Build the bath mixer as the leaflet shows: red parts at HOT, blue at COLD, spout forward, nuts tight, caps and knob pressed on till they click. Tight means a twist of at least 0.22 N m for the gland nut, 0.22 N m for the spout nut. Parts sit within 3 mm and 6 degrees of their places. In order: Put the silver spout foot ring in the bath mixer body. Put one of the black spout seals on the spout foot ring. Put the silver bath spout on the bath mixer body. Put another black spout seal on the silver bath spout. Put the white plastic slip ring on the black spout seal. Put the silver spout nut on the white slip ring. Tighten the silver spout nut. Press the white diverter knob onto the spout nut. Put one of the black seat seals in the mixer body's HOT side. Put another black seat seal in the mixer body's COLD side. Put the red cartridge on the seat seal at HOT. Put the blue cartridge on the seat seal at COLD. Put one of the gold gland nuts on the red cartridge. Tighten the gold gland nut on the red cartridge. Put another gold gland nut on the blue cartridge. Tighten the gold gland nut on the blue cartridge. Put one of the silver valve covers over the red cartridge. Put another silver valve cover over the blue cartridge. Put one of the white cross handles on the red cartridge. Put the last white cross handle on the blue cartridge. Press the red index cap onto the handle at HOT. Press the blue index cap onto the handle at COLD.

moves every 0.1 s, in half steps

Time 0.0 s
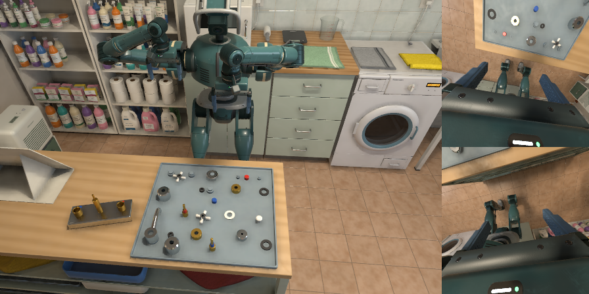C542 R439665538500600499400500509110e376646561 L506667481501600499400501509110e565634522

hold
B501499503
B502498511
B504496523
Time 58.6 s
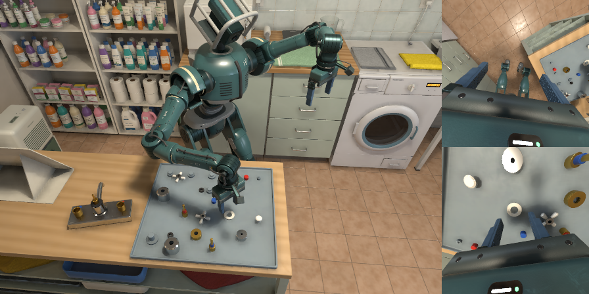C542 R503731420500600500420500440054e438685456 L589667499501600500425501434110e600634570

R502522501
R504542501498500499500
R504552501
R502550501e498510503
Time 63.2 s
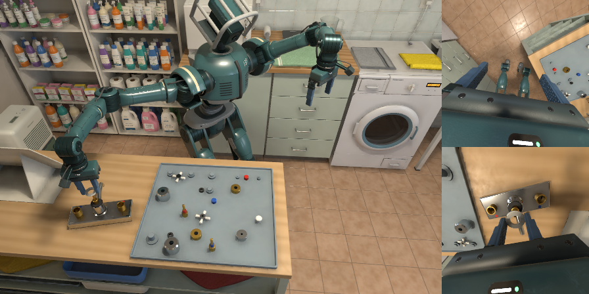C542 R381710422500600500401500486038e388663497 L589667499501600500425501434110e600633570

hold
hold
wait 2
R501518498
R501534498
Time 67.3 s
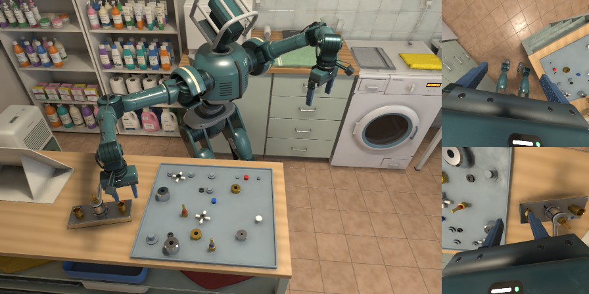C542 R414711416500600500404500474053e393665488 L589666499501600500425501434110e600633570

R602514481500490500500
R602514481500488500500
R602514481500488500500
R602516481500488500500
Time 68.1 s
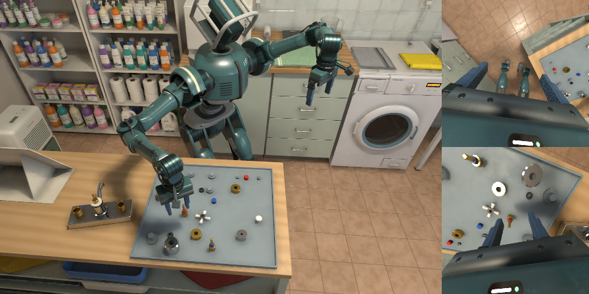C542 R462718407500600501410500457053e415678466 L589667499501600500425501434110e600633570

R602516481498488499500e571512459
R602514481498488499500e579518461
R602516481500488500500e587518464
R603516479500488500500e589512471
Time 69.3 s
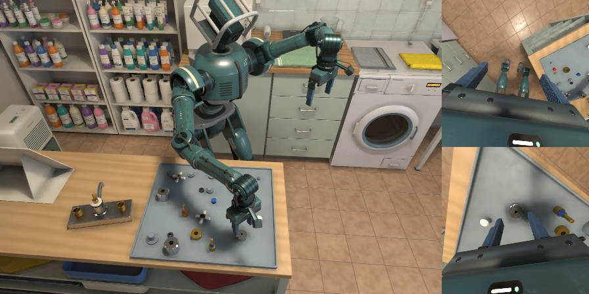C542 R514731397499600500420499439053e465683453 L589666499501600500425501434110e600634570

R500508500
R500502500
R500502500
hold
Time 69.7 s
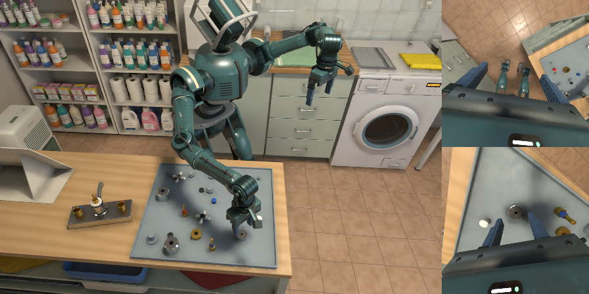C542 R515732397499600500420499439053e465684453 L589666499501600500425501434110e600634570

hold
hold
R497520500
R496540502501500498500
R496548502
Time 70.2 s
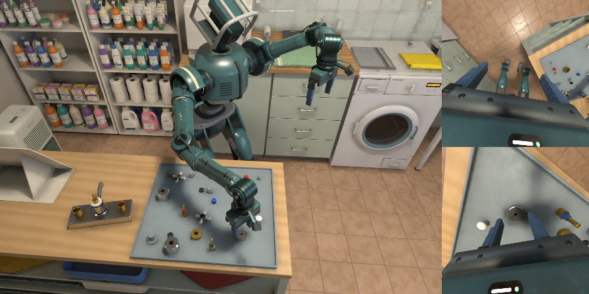C542 R514736397500600500420500439053e464686454 L589667499501600500425501434110e600634570

R500544500
R500534500
R500522500
R500512500
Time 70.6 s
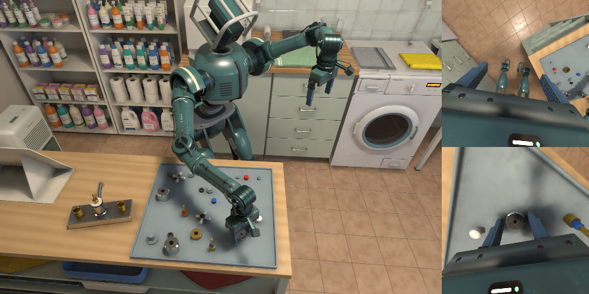C542 R514744397500600500420500439053e465689454 L589667499501600500425501434110e600634570

hold
hold
hold
R500500500500500500470
hold
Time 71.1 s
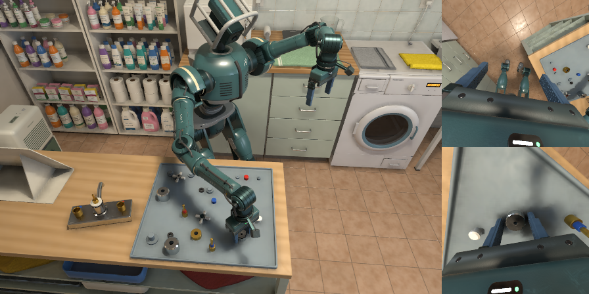C542 R514744398500600500421500439051e465690454 L589667499501600500425501434110e600634570

hold
hold
hold
hold
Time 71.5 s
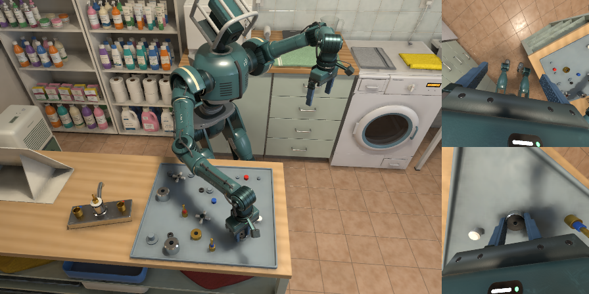C542 R514744398500600500421500439037e465690454 L589667499501600500425501434110e600634570

R497486500
R494464501
R475450503
R440450511500502500500e427482496
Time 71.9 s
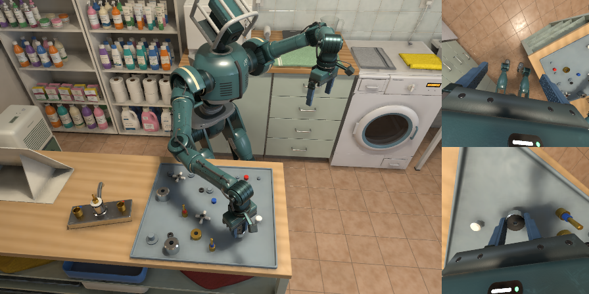C542 R512738398500600500421500439037e461688454 L589667499501600500425501434110e600634570

R412458518
R400468521
R399474522502502501500
R399474522
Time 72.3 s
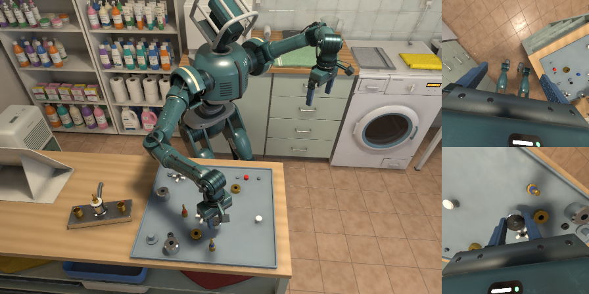C542 R489729402500600499419500441037e439685455 L589667499501600500425501434110e600634570

R397474521
R396474520
R398474519501502498500
R400476521
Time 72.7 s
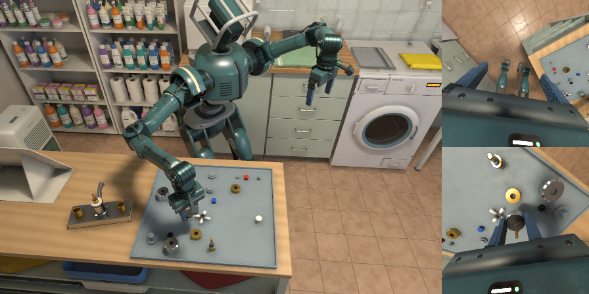C542 R466724406501600500419500441037e420681463 L589667499501600500425501434110e600634570

R400474521502502501500
R398474519502502501500
R397474521
R397474521500502500500
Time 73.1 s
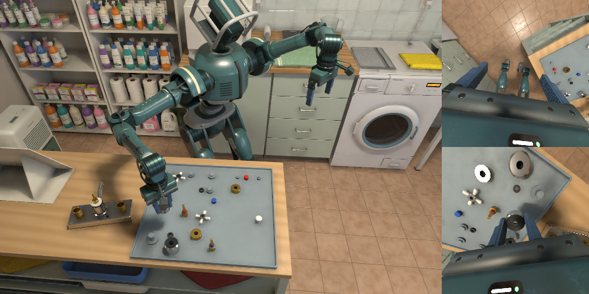C542 R443718411500600500418500442037e405674473 L589667499501600500425501434110e600634570

R398474519
R398474519500502500500
R398474519
R398474519502502501500e470480545
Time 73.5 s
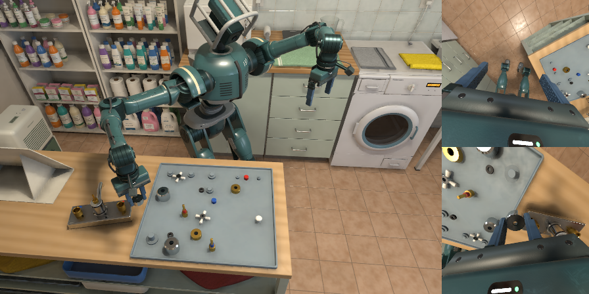C542 R421713415500600500418500443037e396666484 L589667499501600500425501434110e600634570

R400474521e474486543
R400476521500502500500
R398476519
R400474518499502502500
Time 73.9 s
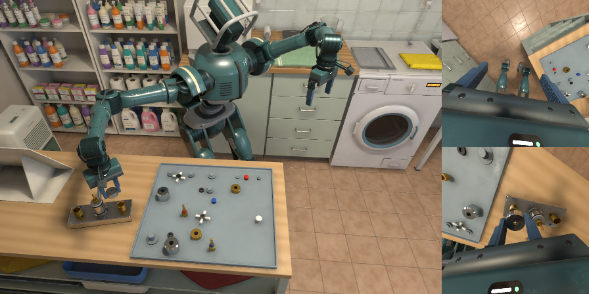C542 R399707419501600500417501444037e391663492 L589666499501600500425501434110e600633570

R402478517
R412490518500502500500
R433504514
R465518506
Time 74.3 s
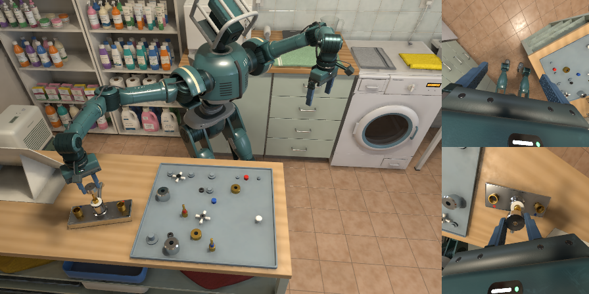C542 R383706422501600500416501445037e389661496 L589666499501600500425501434110e600633570

R489520501
R499512502
R502504501
hold
R501500498
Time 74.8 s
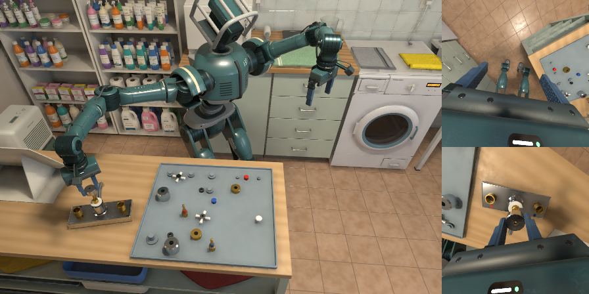C542 R381709422500600500416500445037e388661497 L589667499501600500425501434110e600633570

hold
R500500500
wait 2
R500518500
R500534500
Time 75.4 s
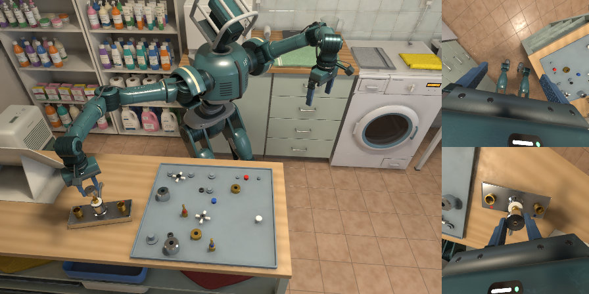C542 R381711422500600500416500445037e388662497 L589667499501600500425501434110e600633570

R500534500
R499526502
R499522502
R500518500
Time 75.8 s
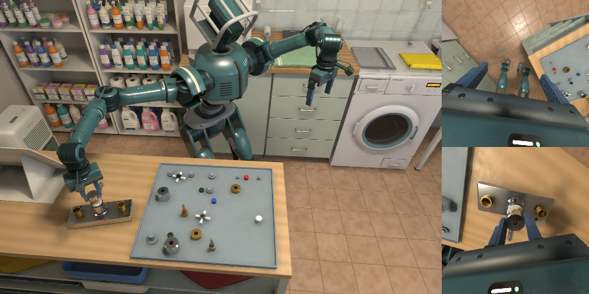C542 R381717422500600500416500445037e388662497 L589667499501600500425501434110e600633570

R500518500
R500516500
R500514500
R500512500
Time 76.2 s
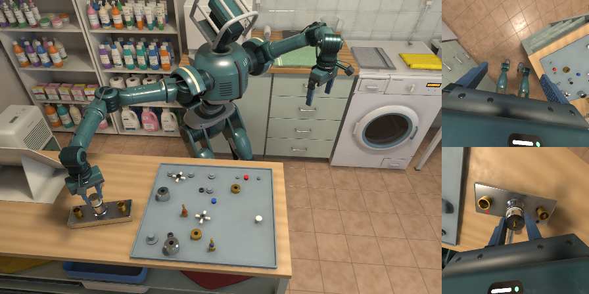C542 R381721422500600500416500445037e388663497 L589667499501600500425501434110e600633570

R500508500
hold
hold
R500502500500550500500
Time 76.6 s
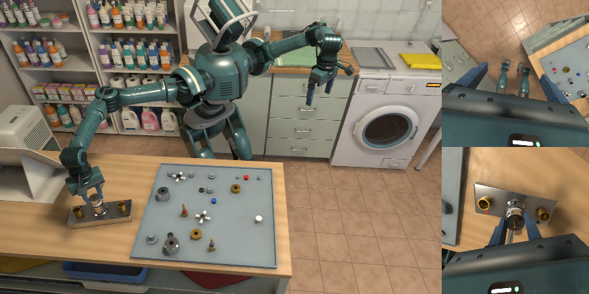C542 R381722422500600500414500449036e388663497 L589667499501600500425501434110e600633570

R500502500499598502500
R500500500500616500500
R500500500500618500500
R500500500500616500500e500498500
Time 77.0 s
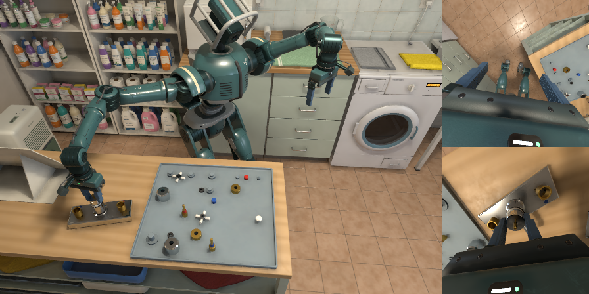C542 R381722422500600499402500522036e388661497 L589667499501600500425501434110e600634570

R500500500500616500500
R500500500499616502500
R500500500499618502500
R500500500499618502500
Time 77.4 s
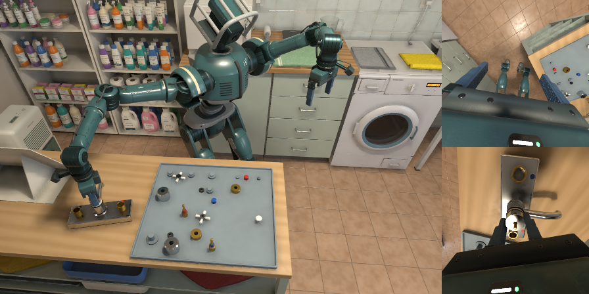C542 R381722422500600499455501590036e388660497 L589666499501600500425501434110e600634570

R500500500499616502500
R500500500500616500500e500500500
R499500502500616500500
R499500502499618502500
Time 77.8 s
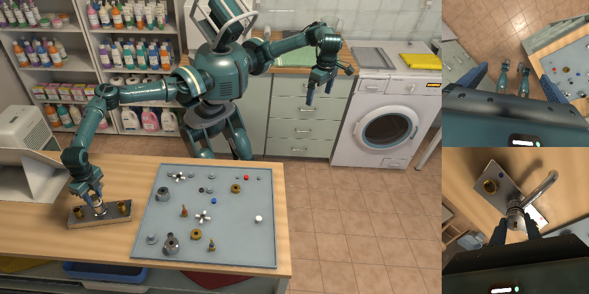C542 R381722422499600499550501587036e389660497 L589666498501600500425501434110e600633570

R499500502499618502500
R499500502499616502500
R499500502499608502500
R499500502499568502500
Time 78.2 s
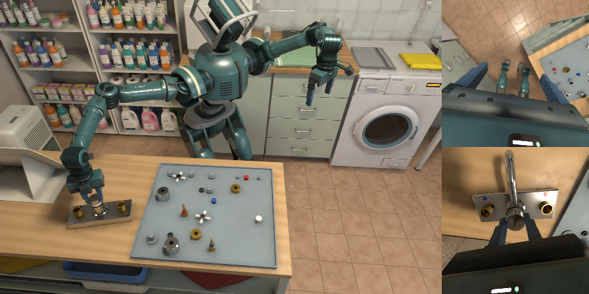C542 R381722422499600500597501524036e389658497 L589667498501600500425501434110e600633570

R499500502499524502500
hold
hold
R500498500500500500500
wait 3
R500500500500500500514
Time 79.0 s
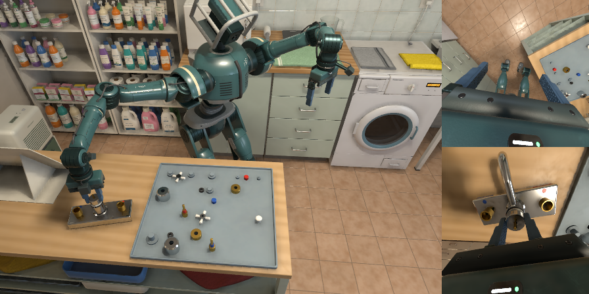C542 R381722422499600500598501519036e389658496 L589667499501600500425501434110e600633570

R500500500500500500512
hold
hold
R500500500499482502500
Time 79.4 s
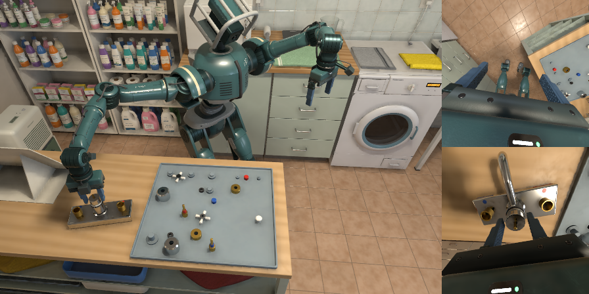C542 R381722422499600500598501519048e389658496 L589666499501600500425501434110e600633570

R499500502500436500500
R499500502501400498500
R500502500501388498500
R500502500500386500500
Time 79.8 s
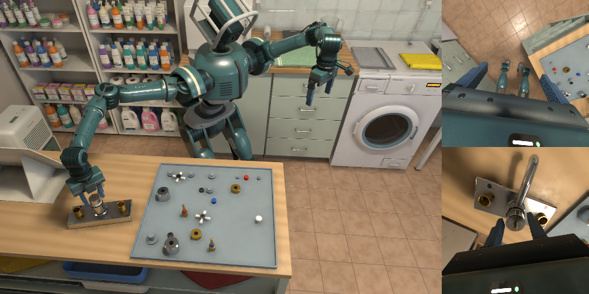C542 R381722422499600500576501566048e389659497 L589666499501600500425501434110e600633570

R500500500500384500500
R500500500500384500500
R500500500500384500500
R500500500502384501500
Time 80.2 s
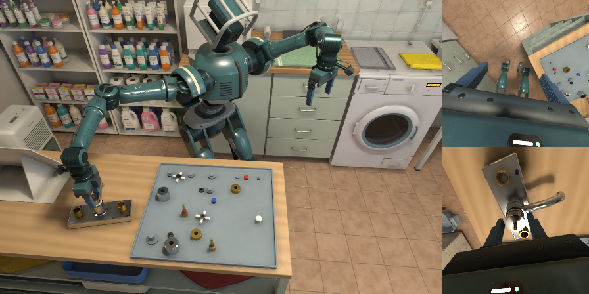C542 R381722422499600499487501599048e389660497 L589667499501600500425501434110e600633570

R500500500502386501500
R500500500501386498500
R500500500501386498500
R500500500502384501500
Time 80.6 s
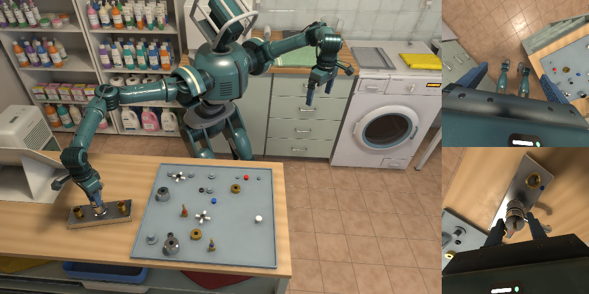C542 R381722422499600499422500563048e388661497 L589667499501600500425501434110e600633570

R502500501502384501500
R502500501501386498500
R500500500501386498500
R498500499500384500500
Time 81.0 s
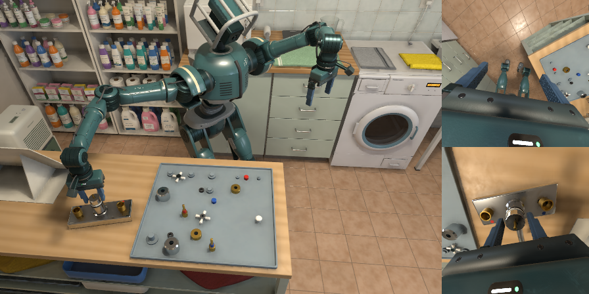C542 R381722422500600500404500471048e388662497 L589666499501600500425501434110e600633570

R500500500500384500500
R500500500500386500500e497514500
R500500500502386501500
R500500500502386501500
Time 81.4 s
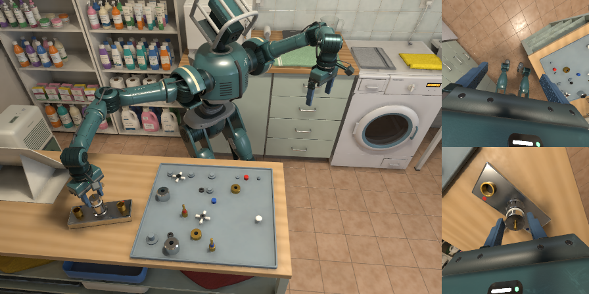C542 R381722422499600500461499408048e388664497 L589666499501600500425501434110e600633570

R500500500500386500500
R500500500500384500500
R500500500500384500500
R500500500501384498500
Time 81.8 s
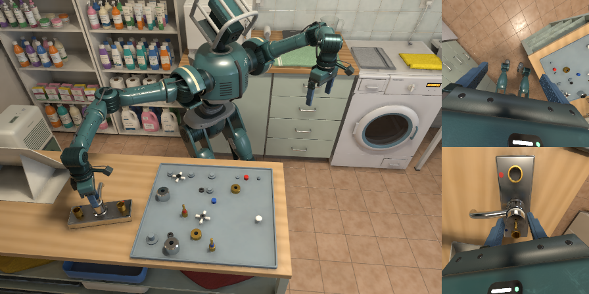C542 R381722422499600499535500406048e388664498 L589666499501600500425501434110e600633570

R500500500503386500500
R500500500500402500500
R500500500500448500500
R500500500500486500500
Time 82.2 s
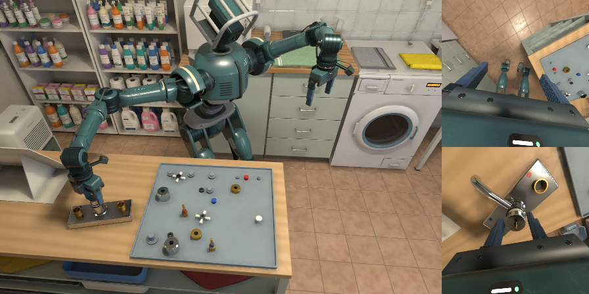C542 R381722422499600500590501457048e388664497 L589667499501600500425501434110e600633570

hold
hold
R500500500500500500472
hold
hold
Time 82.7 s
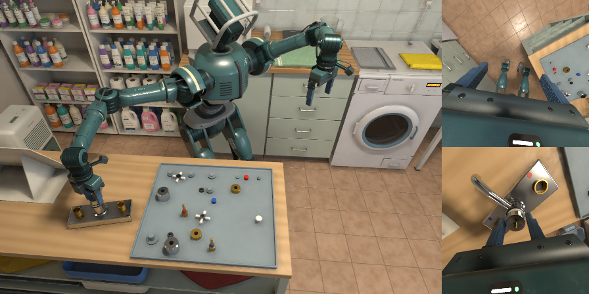C542 R381722422499600500591501458039e388664497 L589667499501600500425501434110e600633570

hold
hold
hold
R500500500500518500500
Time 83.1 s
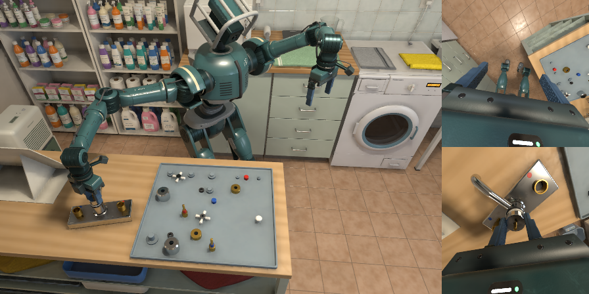C542 R381722422499600500590501456036e388664497 L589667499501600500425501434110e600633570

R500500500500562500500
R500500500499600502500
R500500500499614502500
R500500500499614502500
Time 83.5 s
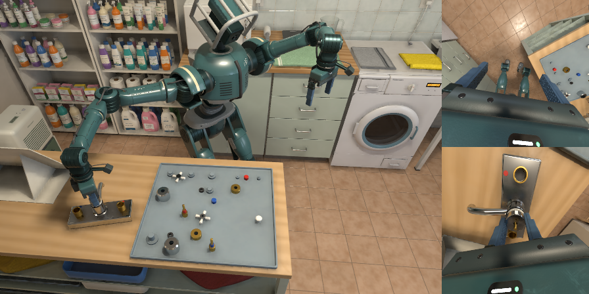C542 R381722422499600500548500412036e388663497 L589667499501600500425501434110e600633570

R500500500500614500500e500502500
R499500502500614500500
R499500502499614502500
R499500502499616502500
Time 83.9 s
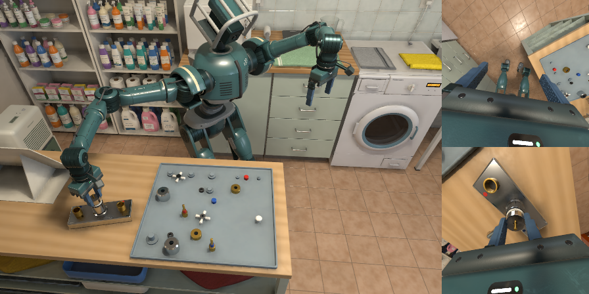C542 R381722422499600500454500411036e388663497 L589667498501600500425501434110e600633570

R500500500499614502500
R499500502499614502500
R499500502499616502500
R499500502499616502500
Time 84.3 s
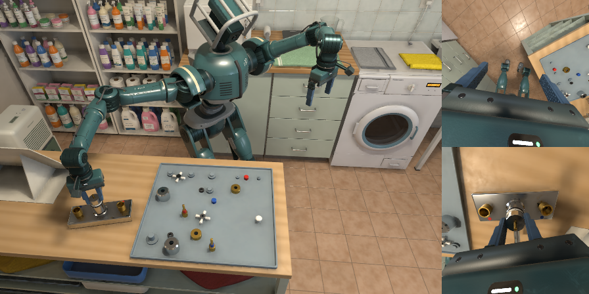C542 R381722422500600500403500477036e388662497 L589667498501600500425501434110e600633570

R499500502499616502500e499502502
R499500502499614502500
R499500502499614502500
R499500502499614502500
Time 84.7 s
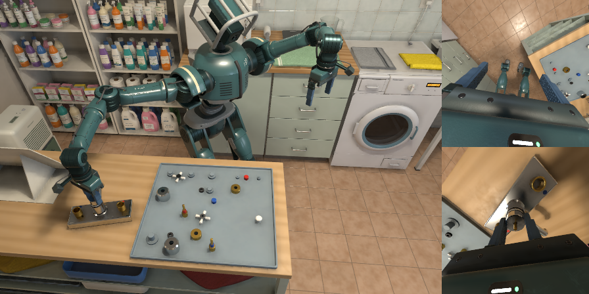C542 R381722422500600500420500560036e388662497 L589667499501600500425501434110e600633570

R499500502500616503500
R499500502500614503500
R499500502500616503500
R499500502500616503500
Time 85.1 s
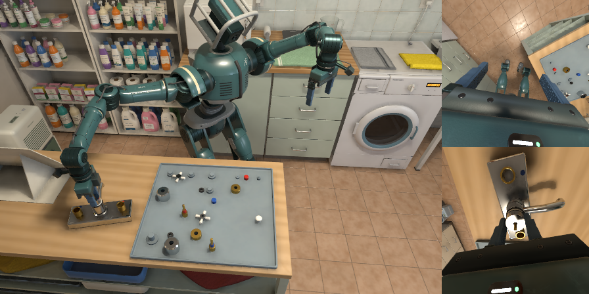C542 R381722422500600499494501600036e389660497 L589667499501600500425501434110e600633570

R499500502500616503500
R500500500502614501500
R500500500500614500500
R500500500500616500500e500500500
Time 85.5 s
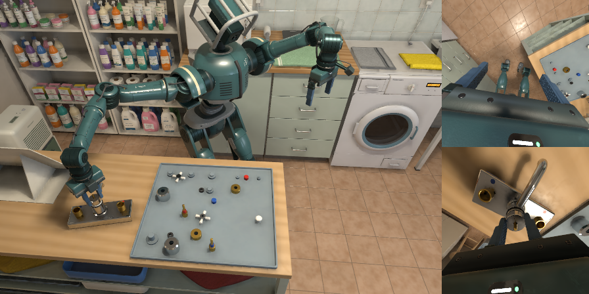C542 R381722422500600499572501570036e389658497 L589667499501600500425501434110e600633570

R500500500500616500500
R500500500500596500500
R500500500500552500500
hold
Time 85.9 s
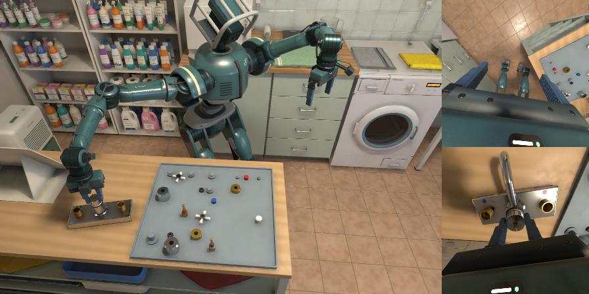C542 R381722422500600500598501521036e389658497 L589667499501600500425501434110e600633570

R500500500500502500500
hold
R500500500500500500514
R500500500500500500512
hold
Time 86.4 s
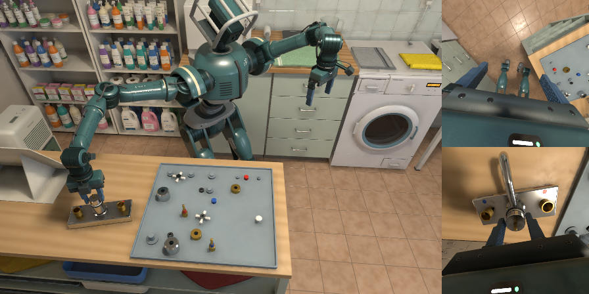C542 R381722422500600500598501521048e389658497 L589667499501600500425501434110e600633570

hold
R500500500500482500500
R500500500500438500500
R500500500500400500500
